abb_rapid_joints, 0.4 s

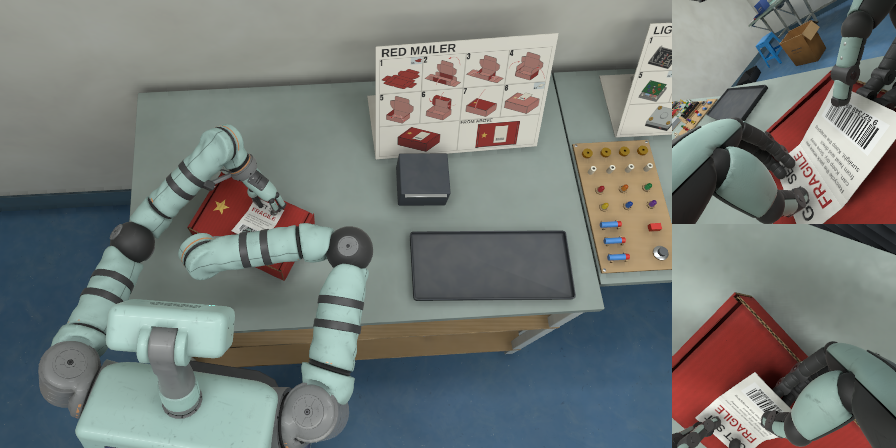R joints 117 34 -78 115 117 -123 -15, 504 -14 107, 86 -28 -42, -40 14 -91, 10, tips 12 26 104, 17 48 106, 4 49 104. L joints 92 19 -29 60 128 -120 -11, 588 -38 87, -10 -1 -99, 30 95 -4, 21, tips 13 -24 103, 18 -59 105, 4 -57 104. Torso joints 89. Base. Camera 70 -272 1395, 36 5 -93, 15 -99 1
T_ROB_R: MoveAbsJ [117.1,34.3,-78.2,114.6,116.9,-123.1,-14.8], vmax, fine, tool0;
T_ROB_R: g_MoveTo 9.7;
T_ROB_R: Set_thumb [11.8,26.1,103.6];
T_ROB_R: Set_index [16.6,47.9,105.6];
T_ROB_R: Set_middle [3.8,48.8,104.2];
T_ROB_L: MoveAbsJ [91.7,18.7,-29.2,60.2,127.6,-120.4,-11.3], vmax, fine, tool0;
T_ROB_L: g_MoveTo 21.1;
T_ROB_L: Set_thumb [13.1,-24.4,103.5];
T_ROB_L: Set_index [17.6,-58.9,105.1];
T_ROB_L: Set_middle [3.7,-57.3,104.4];
Set_torso [89.1];
Set_base [0.0,0.0,0.0];

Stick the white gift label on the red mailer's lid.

T_ROB_R: MoveAbsJ [117.2,34.3,-78.2,114.6,116.9,-123.1,-14.8], vmax, fine, tool0;
T_ROB_R: g_MoveTo 17.9;
T_ROB_R: Set_thumb [12.2,25.2,104.2];
T_ROB_R: Set_index [18.2,55.3,104.6];
T_ROB_R: Set_middle [3.8,54.6,105.0];
T_ROB_L: MoveAbsJ [91.6,18.8,-29.3,60.5,127.7,-120.4,-11.1], vmax, fine, tool0;
T_ROB_L: g_MoveTo 34.8;
T_ROB_L: Set_thumb [12.1,-13.4,105.4];
T_ROB_L: Set_index [17.6,-59.1,105.1];
T_ROB_L: Set_middle [2.7,-61.8,107.0];
